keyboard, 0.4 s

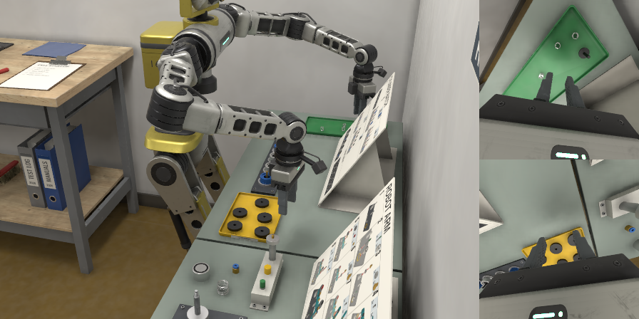R 111 729 1088, 0 100 0, -43 0 -90, 52. L 409 748 1681, -1 100 0, 26 0 -97, 26. Base. Camera 821, -1 48 87, 100 1 0

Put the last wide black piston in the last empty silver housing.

L> d51 f7 s29
